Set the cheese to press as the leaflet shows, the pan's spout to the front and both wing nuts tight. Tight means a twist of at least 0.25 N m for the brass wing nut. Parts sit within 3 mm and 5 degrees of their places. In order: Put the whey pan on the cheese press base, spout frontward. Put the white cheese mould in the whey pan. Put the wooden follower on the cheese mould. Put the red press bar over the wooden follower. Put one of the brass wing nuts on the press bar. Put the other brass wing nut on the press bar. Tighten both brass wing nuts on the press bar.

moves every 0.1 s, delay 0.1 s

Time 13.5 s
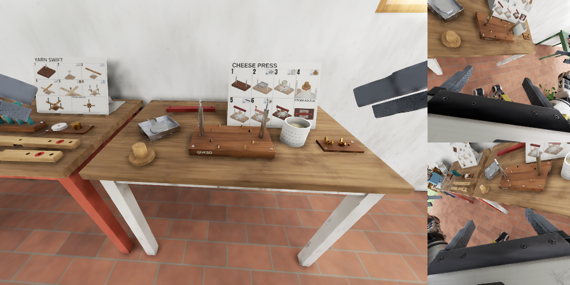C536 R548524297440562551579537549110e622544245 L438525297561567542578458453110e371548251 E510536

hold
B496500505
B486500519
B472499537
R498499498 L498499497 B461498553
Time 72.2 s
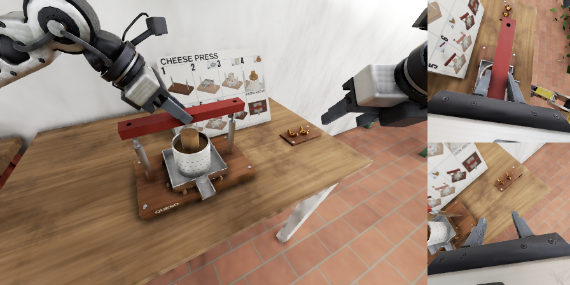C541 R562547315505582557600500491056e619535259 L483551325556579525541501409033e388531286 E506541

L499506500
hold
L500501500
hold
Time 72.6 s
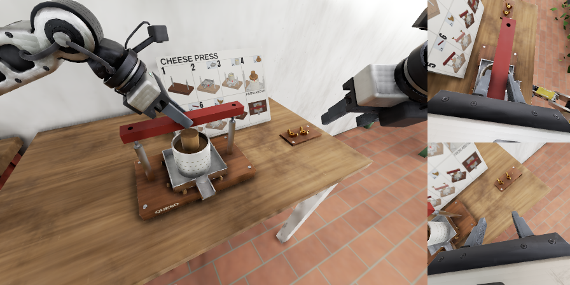C541 R562547315505582557600500491056e619535259 L483553325556579525541501409033e388532285 E506541

hold
hold
L500508499
L500516499
L500516500
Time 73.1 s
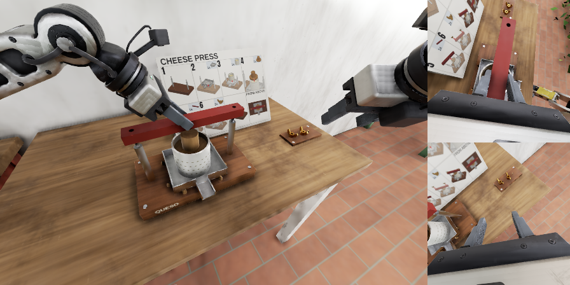C541 R562547315505582557600500491056e619535259 L483556324556579526541501409033e388533285 E506541

L500512500499500500519
L500506500
L500502500500500500500
hold
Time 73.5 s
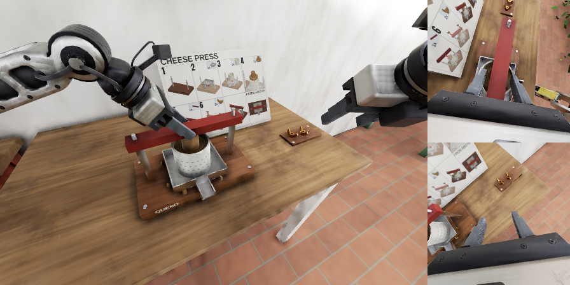C541 R562547315505582557600500491056e619535259 L483559325556579525541500409052e387535285 E506541

R500501501500501500503 L499499499
R503505508500505500500 L496492498
R506511516501510500500 L492483497
R509518526501516500500e493502512 L488478499500498500500
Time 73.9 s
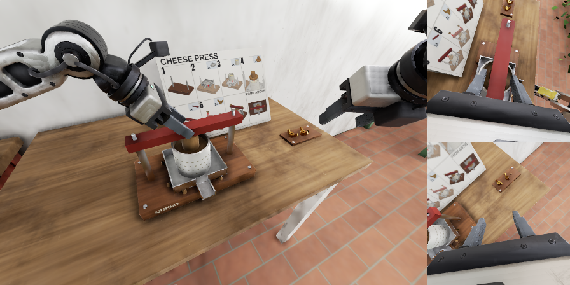C541 R563549318509582557599500483059e618536261 L481556324556579525541500409052e386534284 E506541

R512523533501521500500e490501516 L482477501500496500500
R514525538501525499500e485502522 L472479508500491501500
R514527539502526499500 L463481516499486501500
R514528539502526499500 L457482520499483501500
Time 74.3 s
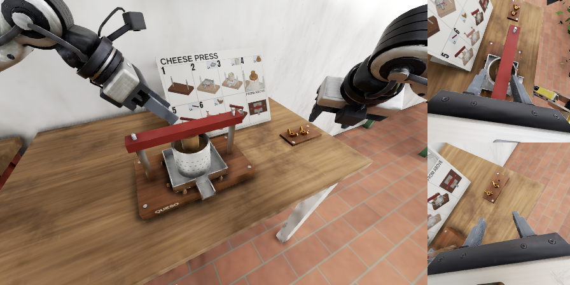C541 R569560333529581551587500451059e612538270 L470547327552580532552501415052e382531278 E506541

R514528539501526499500e478503525 L455483521499482501500
R514527539501526499500e476500525 L454482521499482501500
R514526539502526499500 L453481521499482501500
R513528538502526499500 L453481520499482501500e495493490
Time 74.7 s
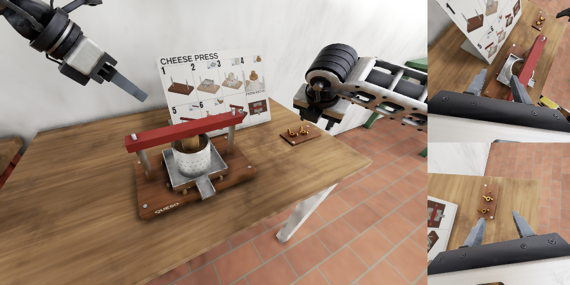C541 R575571350547580538563500422059e601539280 L450539336541581543572500431052e379529272 E506541

R512528538501526499500 L454481520499482501500
R511526535501524499500 L457483519499483501500
R510524532501522499500 L461486517499484501500
R508518525501517499500 L469488513500487501500
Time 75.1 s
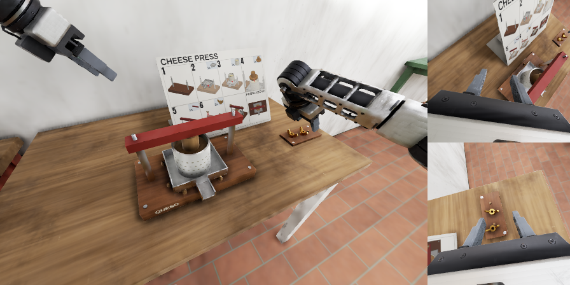C541 R580583364559579519532500405059e583542291 L432532344528582550587500451052e378527270 E506541

R506513517501512499500 L478491509500491500500
R503507509501506499500 L489495505
L496498502
hold
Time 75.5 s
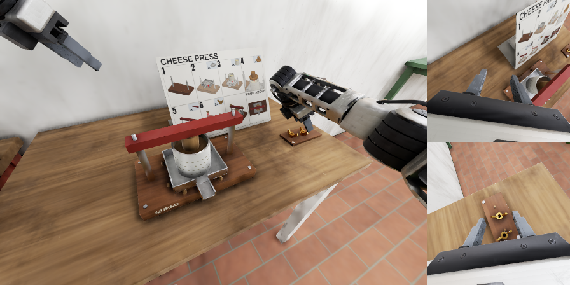C541 R582586369562578513521500402059e574543295 L426530346524582552591499458052e378526270 E506541

hold
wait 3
R500500501
hold
hold
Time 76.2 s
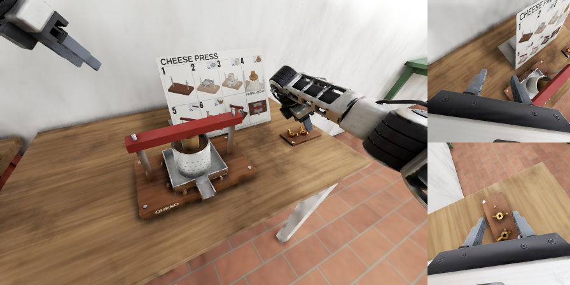C541 R582586369562578513521500402059e574543295 L426530346524582552591500458052e378526270 E506541

hold
R503506501
R507512502
R509517502
R508516502
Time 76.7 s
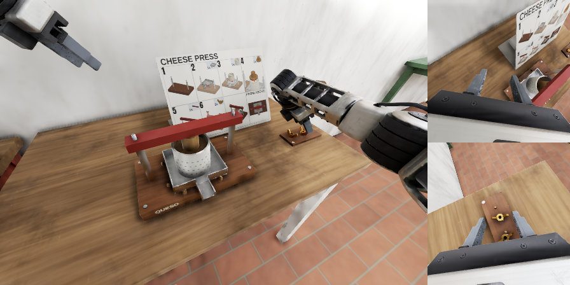C541 R584591370561578513521500402059e574545294 L426530346524582552591500458052e378526270 E506541

R506513501
R505510501
hold
R500502500
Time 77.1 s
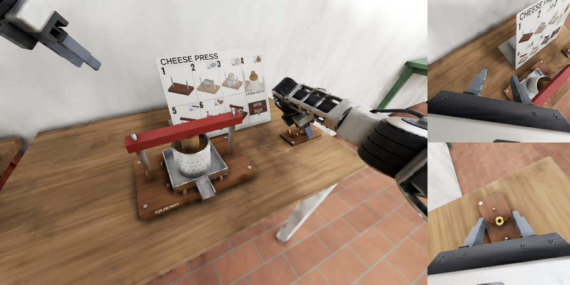C541 R586595370562578513521500402059e573546294 L426530346524582552591500458052e378526270 E506541

hold
R500500500500500500460
R501500500500500500460
R500500500500500501460
